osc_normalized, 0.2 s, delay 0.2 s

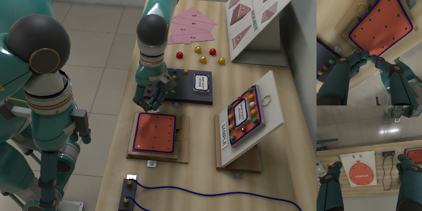R 359 -415 264, 0 0 -100, 0 100 0, 126, tips 0 -75 146, 12 74 147, -12 74 147. L 434 -22 64, -1 0 -100, -67 -74 0, 4, tips 0 11 146, 12 -7 146, -12 -13 147. Base. Camera 544 -755 744, -9 73 -68, 99 15 3

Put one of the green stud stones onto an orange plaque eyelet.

[0.000, 0.000, 0.000, 0.000, 0.000, 0.000, -1.00, 0.000, 0.000, 0.000, 0.000, 0.000, 0.000, 0.000, 0.000, 0.000, -0.033, -0.229, 0.000, 0.008, -0.009, 0.000, 0.99, 0.000, 0.000, 0.000, 0.000, 0.000, 0.000, 0.000, 0.000, 0.000, 0.000, 0.000, 0.000]
